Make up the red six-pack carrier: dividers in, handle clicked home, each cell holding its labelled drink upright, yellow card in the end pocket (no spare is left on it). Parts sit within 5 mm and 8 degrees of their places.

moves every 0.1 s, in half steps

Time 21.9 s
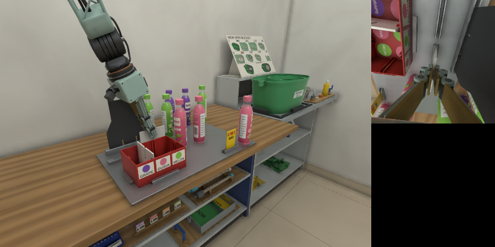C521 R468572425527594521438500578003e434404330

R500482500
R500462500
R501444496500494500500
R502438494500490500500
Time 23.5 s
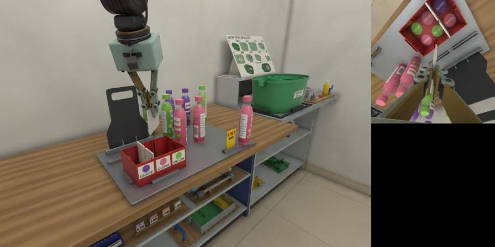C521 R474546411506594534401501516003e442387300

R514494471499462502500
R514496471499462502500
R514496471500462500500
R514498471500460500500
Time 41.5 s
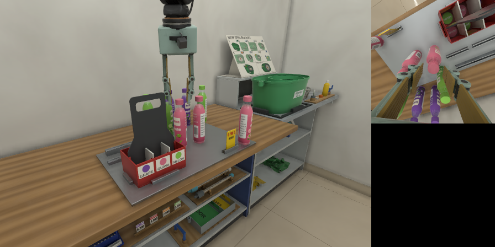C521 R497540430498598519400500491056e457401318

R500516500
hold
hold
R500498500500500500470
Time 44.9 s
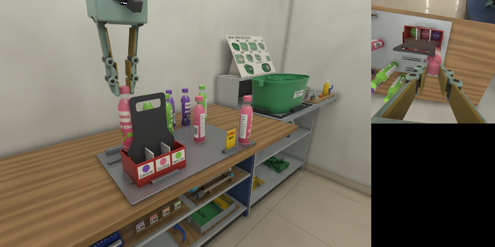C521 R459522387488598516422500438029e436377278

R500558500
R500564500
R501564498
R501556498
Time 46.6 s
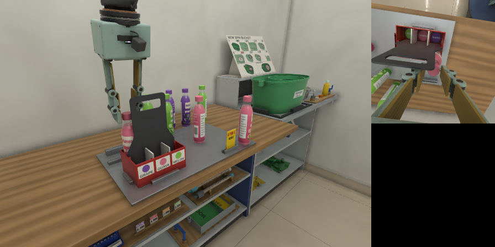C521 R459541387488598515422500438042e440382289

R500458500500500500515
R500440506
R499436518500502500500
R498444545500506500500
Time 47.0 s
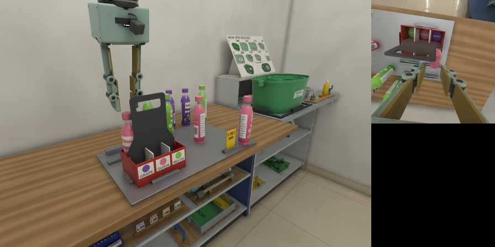C521 R459530388488598515421500438042e438379284

R497454574500510500500
R499470597500512500500
R499480605499514502500
R498490609500516500500
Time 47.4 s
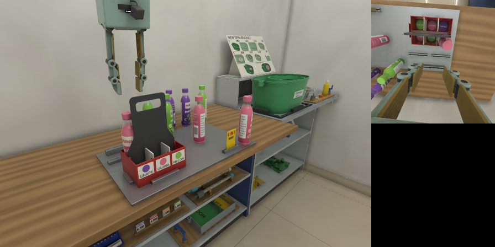C521 R459523403490598515417500444056e438383293

R499498612502516501500
R499502612504516501500
R501504610504516501500
R500508610504516499500
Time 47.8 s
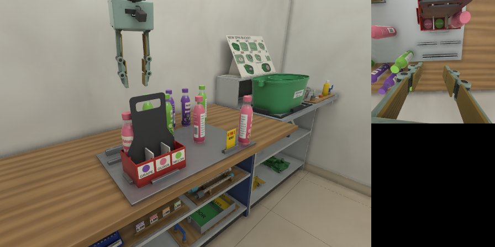C521 R459522428491598515411499455057e440392310

R499512612504514499500
R500516610504514499500
R500520610506516500500
R499526603506516500500
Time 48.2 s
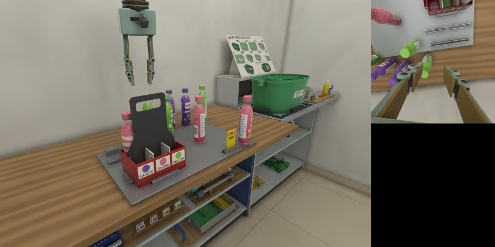C521 R459524450493599515407499464057e440403327

R499532595506514500500
R501540566
R500538539504506499500
R502524517
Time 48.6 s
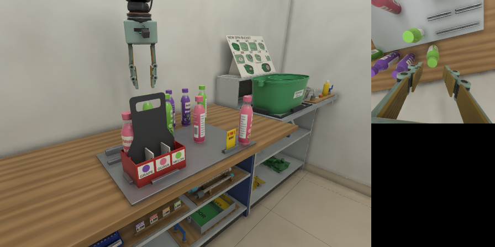C521 R458530464494599516405499470057e441414339

R500510506
hold
hold
R502514501502500501500
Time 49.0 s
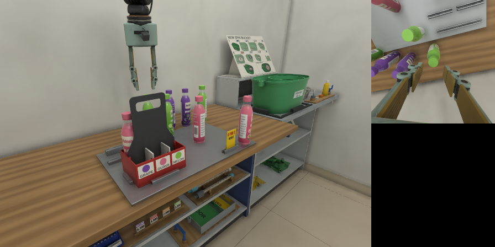C521 R458532465495598518404500471057e441413339

R502530499
R502544499
R502544501
R500538500
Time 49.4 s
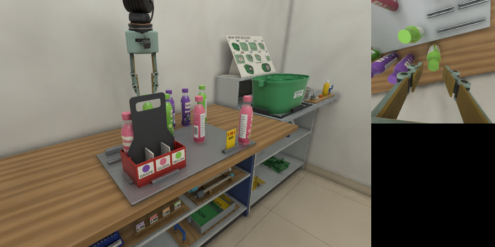C521 R459539465495598518404500471057e441415341

R500532500
R501518498
R500506500
hold
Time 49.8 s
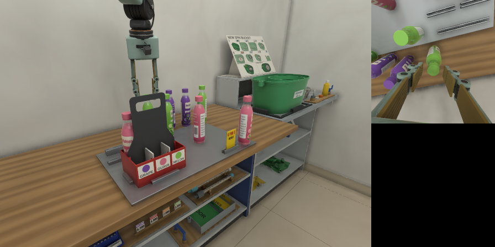C521 R459544465495598518404500471057e442416342

R499500502500500500469
hold
hold
hold
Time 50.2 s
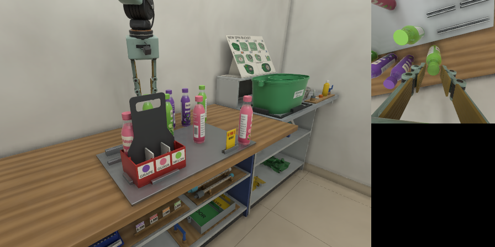C521 R459544465495598518404500471042e442416342

hold
hold
R500496500
R500480500500500500495
R501458496
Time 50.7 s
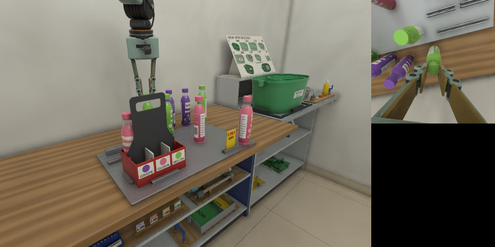C521 R459543465494598518404500471029e442416342

R503432480500496500500
R507422460502494501500
R511422437502490501500
R514432417500486500500
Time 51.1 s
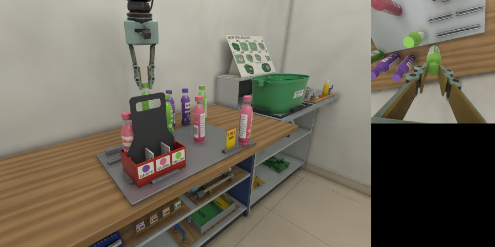C521 R460530460494598519405500469029e441407332

R515446407496484501500
R516452403496484501500
R518458403496484499500
R517462399496484499500
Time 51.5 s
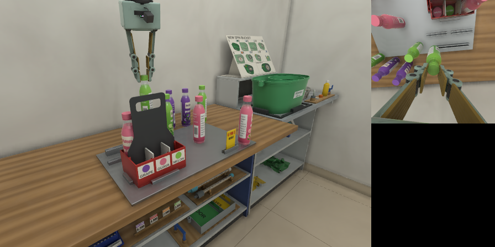C521 R463519438492598520410501457029e442395315

R519468397496484499500
R519472397494482500500
R517474397494482500500
R517480397494482500500
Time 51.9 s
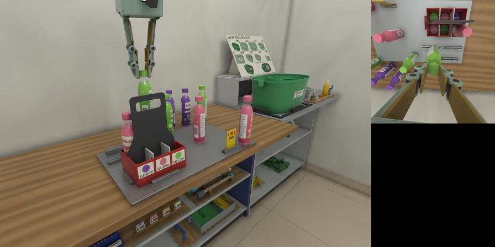C521 R467513417490598518415501447029e442386298

R516490401496484501500
R516500409496486499500
R511514437496490499500
R504524464
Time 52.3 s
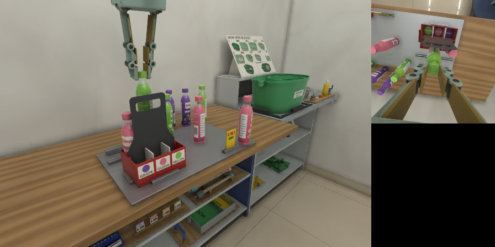C521 R470512399488598518421502439029e441380285

R502520486
R501508496496498501500
hold
hold
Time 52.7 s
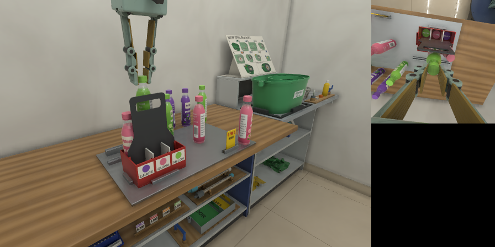C521 R470515397488598515422500438029e442381286

R500514494
R503530490
R502544492
R501548496500500500500
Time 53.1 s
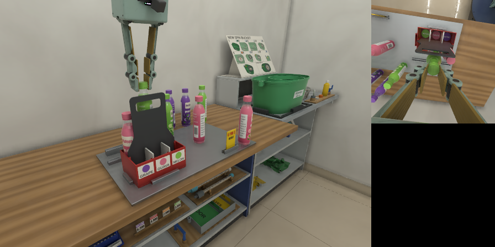C521 R471520396488598515422500438029e442381287

R500558500
R501566498
R500566500
R501556498
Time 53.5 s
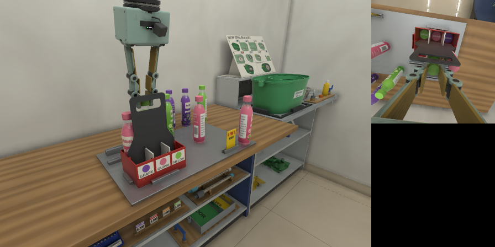C521 R471534396488598516422500438029e445384293

R500540500
R500524500
R501510498
R500504500500500500512
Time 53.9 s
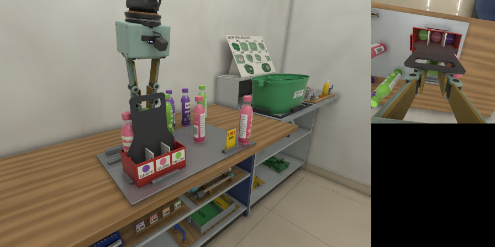C521 R471540396488598515422500438029e446386296

hold
hold
hold
hold
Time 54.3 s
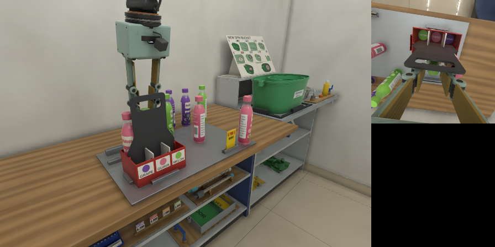C521 R471541396488598515422500438041e446386296

hold
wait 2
R500482500
R500460500500500500515
R501438502500502500500
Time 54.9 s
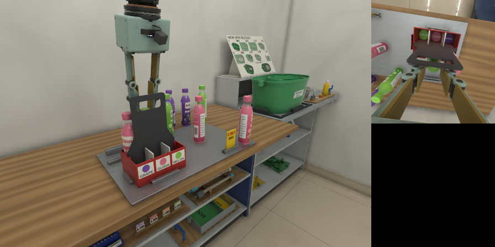C521 R471535396488598516422500438041e445385294

R507432512498504499500
R522436535498510499500
R537446555500518500500
R556460569500524500500
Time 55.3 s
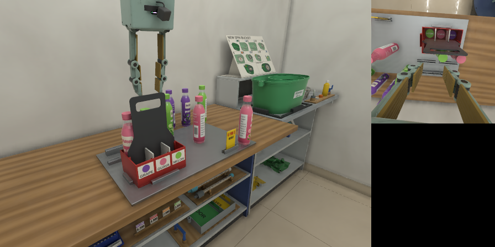C521 R476522404490598516416500445056e445384293

R568472572500528500500
R577486577500530500500
R577496575502532501500
R580502573502532499500
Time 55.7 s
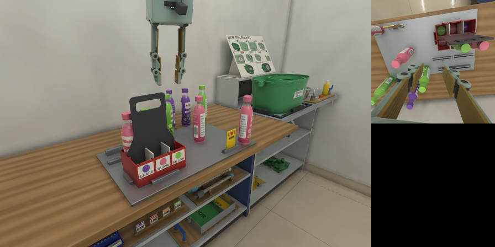C521 R491519419492598517407499464056e452391304

R582506572503532497500
R582514572503532497500
R578520571502530499500
R575530566503528497500
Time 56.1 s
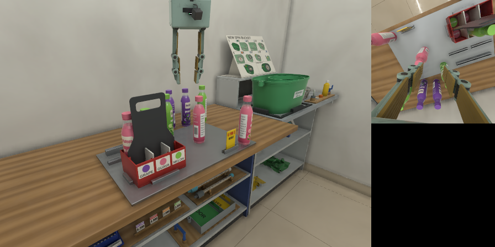C521 R505521432495598517402499482056e461400316

R567538557505526497500
R547542540505520497500
R527540524
R510524511503504497500
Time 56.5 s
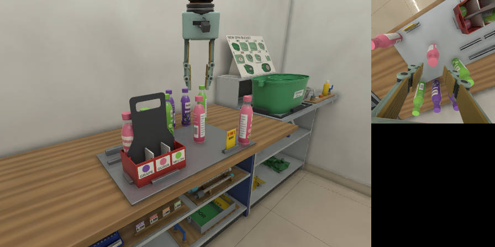C521 R516529440498598518400499496056e467409325

hold
R500502500
hold
hold
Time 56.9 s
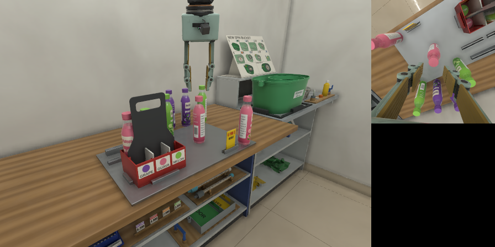C521 R516530441499598519400500496056e467409325

hold
R500514500
R501530498
R501542498
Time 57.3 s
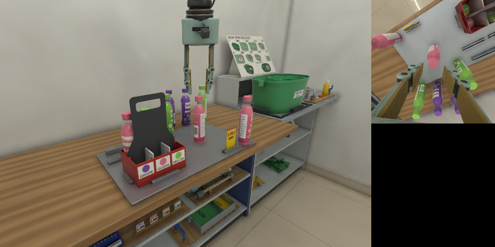C521 R516534440499598519400500496056e467409325

R501544498
R500538500
R500532500
R500516500
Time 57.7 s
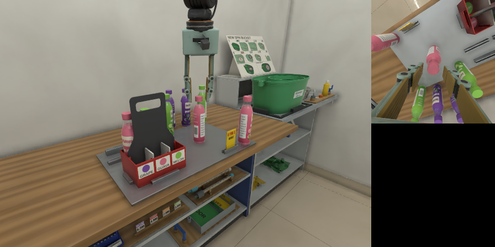C521 R516541440499598519400500496056e468411327

hold
hold
R500498500500502500470
hold
hold
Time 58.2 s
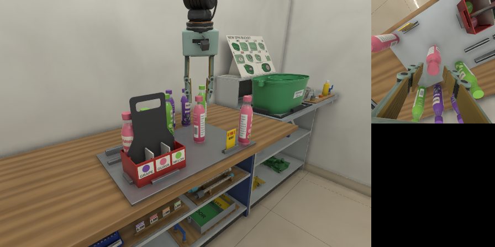C521 R516541440500598519400500497056e468411327

hold
hold
hold
R500498500500500500494
